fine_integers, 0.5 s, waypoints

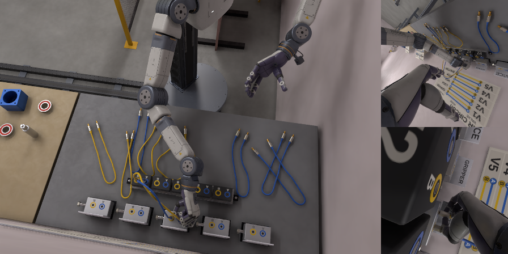R 582 -760 65, -8 -89 -44, 99 -10 1, 0, tips 15 36 104, 19 56 108, 7 45 63, -10 43 56, -22 42 51. L 538 -249 331, 55 -84 2, 71 48 52, 96, tips 15 12 123, 21 -106 124, 4 -106 125, -13 -107 122, -28 -104 102. Base. Camera 680 -779 1184, -27 28 -92, 74 67 -1
58236,-76027,6492,16279,14611,-10046,0,1476,3623,10442,1851,5616,10814,660,4467,6272,-990,4313,5616,-2194,4159,5074,53812,-24856,33117,10860,11169,-3465,9600,1503,1205,12307,2111,-10570,12422,395,-10624,12529,-1256,-10687,12156,-2815,-10441,10220,0,0,0

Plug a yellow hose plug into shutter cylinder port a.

58035,-75994,4644,16286,14714,-10132,43,2031,5547,9414,2351,3517,9316,660,4470,6265,-1006,4293,5604,-2165,4159,5066,53969,-25032,33015,10873,11187,-3464,9600,1502,1197,12309,2111,-10565,12424,395,-10619,12530,-1256,-10691,12154,-2815,-10438,10222,-4,4,-1
